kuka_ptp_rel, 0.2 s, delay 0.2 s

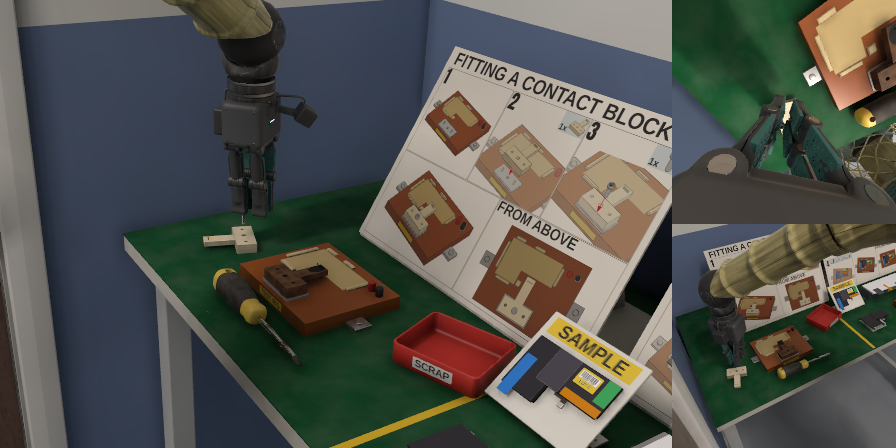R joints 143 -11 12 85 2 -56 83, 814 -4 70, 0 -1 -100, -93 -38 0, 9. Torso joints 408. Base. Camera 49 -749 529, 72 56 -42, 63 -78 4

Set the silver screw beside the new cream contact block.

PTP_REL {A1 -0.09, A2 0.02, A3 -0.03, A4 -0.10, A5 -0.01, A6 -0.01, A7 -0.02}
GRIP(0.0)
SET_base({forward 0.0, left 0.0, turn_left 0.06})
